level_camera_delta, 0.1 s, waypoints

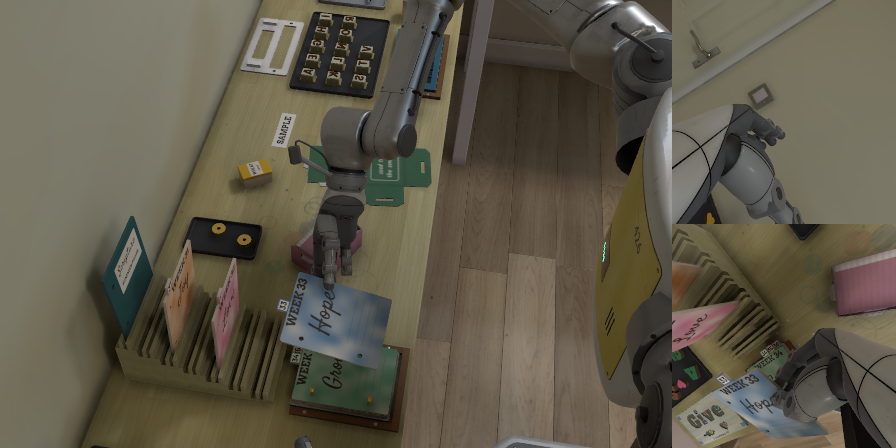R 1 1037 772, 1 24 -97, -16 96 23, 0, tips 18 45 133, 25 59 133, 7 60 133, -11 43 72. L -67 805 351, -67 -12 73, 73 2 68, 104, tips 9 10 133, 25 -112 135, 6 -113 135, -11 -113 131. Base. Camera 1176, 1 76 65, 100 -1 0

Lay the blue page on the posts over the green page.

R515535498498501484500t507533482i496483491m499488493r500500499 L501500500500500500500 B501500500
